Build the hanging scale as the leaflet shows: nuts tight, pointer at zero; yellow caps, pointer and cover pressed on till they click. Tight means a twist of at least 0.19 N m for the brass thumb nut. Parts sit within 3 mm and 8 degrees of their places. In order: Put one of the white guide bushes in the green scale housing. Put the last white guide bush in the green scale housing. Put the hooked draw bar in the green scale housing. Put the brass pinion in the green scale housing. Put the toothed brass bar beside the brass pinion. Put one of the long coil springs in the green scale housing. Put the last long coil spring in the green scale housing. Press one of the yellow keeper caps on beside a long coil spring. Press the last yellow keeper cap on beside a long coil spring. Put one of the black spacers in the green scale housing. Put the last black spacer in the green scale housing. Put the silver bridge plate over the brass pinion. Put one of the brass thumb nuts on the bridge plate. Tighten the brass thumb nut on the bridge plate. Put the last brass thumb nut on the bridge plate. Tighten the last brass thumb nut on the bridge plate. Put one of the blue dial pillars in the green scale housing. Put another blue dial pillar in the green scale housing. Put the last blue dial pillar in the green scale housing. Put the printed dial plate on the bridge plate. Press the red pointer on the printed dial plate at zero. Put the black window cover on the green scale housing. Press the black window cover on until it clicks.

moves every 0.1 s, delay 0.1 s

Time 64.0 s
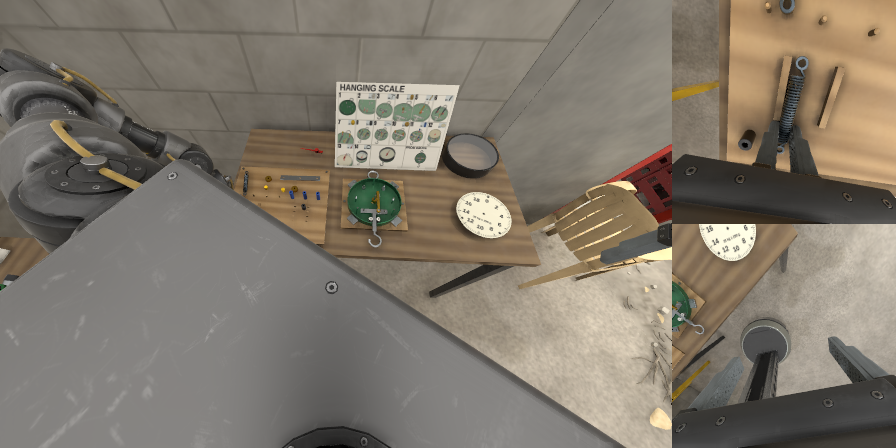C563 R616580273500600500582500443110e626480217 L418678347500600500600500490015e381557343 E534563

L499488500
L499485500
L502483499
L510471501
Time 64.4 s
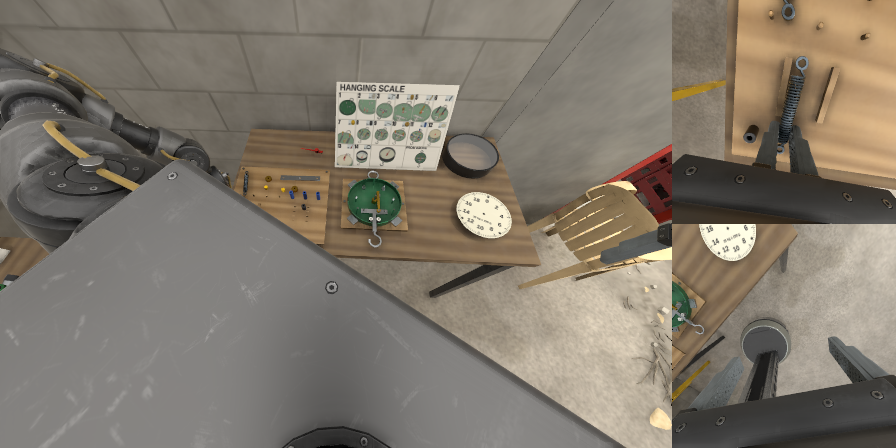C563 R616579273500600500582500443110e626480217 L417673347500600500600500490015e379555341 E534563

L520462502
L535469504
L549483506
L557494508
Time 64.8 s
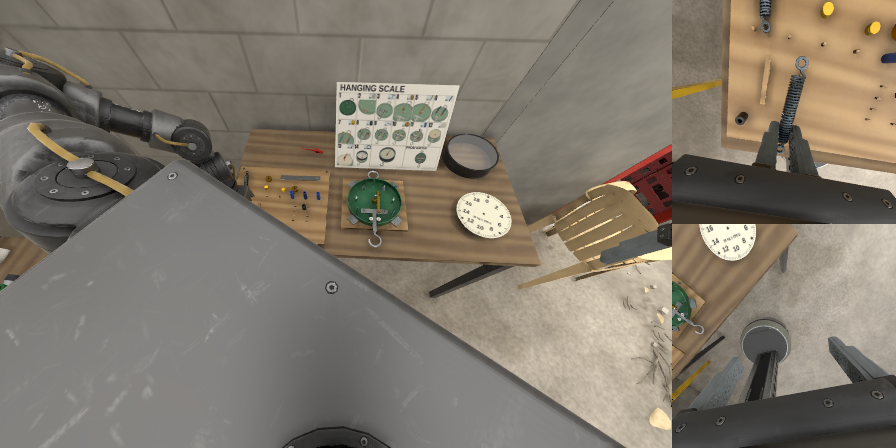C563 R616579273500600500582500443110e626480218 L427661348501600501600499491015e378552340 E534563

L559498509
L558500507500499500500
L558499506500499500500
L558499506
